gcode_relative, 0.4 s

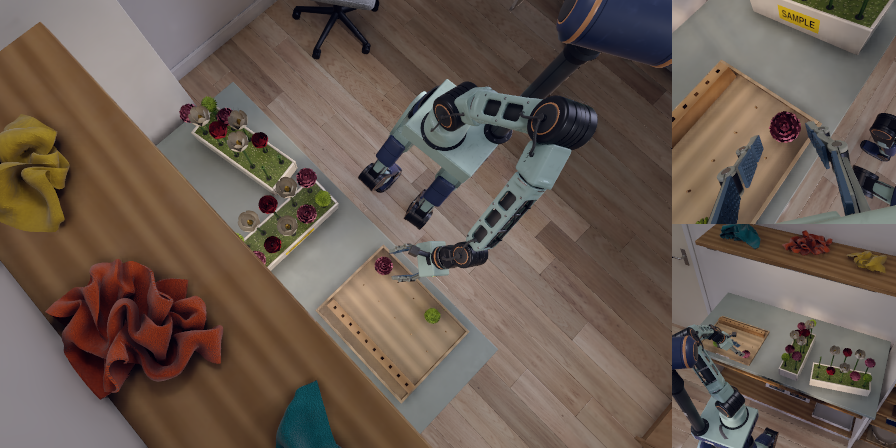R 457 170 106, 35 -36 -86, -71 -71 0, 70. Base. Camera 647 80 1260, -13 -12 -98, -66 75 0

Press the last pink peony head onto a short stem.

G91 G1 X10.7 Y-11.2 Z-28.8
